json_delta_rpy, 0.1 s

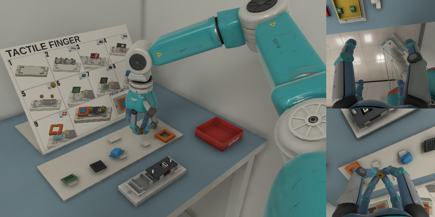R 345 -624 69, 1 -1 -100, 96 -29 1, 12, tips 0 -14 123, 13 0 121, 0 12 123, -13 0 121. L 416 -50 260, 0 0 -100, 0 -100 0, 126, tips 0 73 123, 73 0 123, 0 -73 123, -73 0 123. Camera 208 36 536, 10 -85 -51, -99 -14 4

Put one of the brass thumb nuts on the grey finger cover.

{"right": {"position": {"x": -6.8, "y": 15.6, "z": 0.0}, "rotation": {"roll": 0.1, "pitch": 0.2, "yaw": 3.7}, "grip": 0.00}}
